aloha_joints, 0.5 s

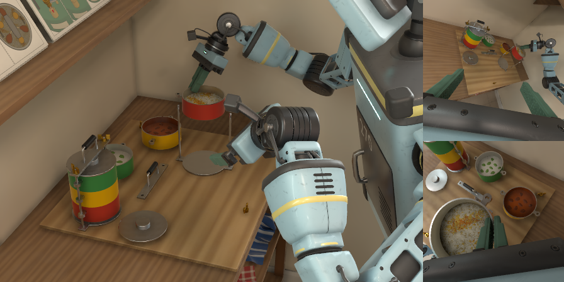R joints 22 53 23 91 -111 91 -34, 451 -568 226, 50 23 -84, 42 -91 0, 5. L joints 77 44 -39 132 84 -71 -139, 390 71 439, 33 -77 -55, -71 -59 38, 110. Torso joints 497. Base. Camera 505 1104 1074, -5 -85 -53, -100 6 0
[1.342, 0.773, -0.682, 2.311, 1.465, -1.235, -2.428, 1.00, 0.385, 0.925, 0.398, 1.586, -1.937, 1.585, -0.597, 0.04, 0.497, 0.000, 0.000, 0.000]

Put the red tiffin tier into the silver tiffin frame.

[1.338, 0.774, -0.683, 2.311, 1.465, -1.233, -2.429, 1.00, 0.351, 0.893, 0.379, 1.678, -1.951, 1.572, -0.525, 0.00, 0.497, 0.000, 0.000, 0.000]
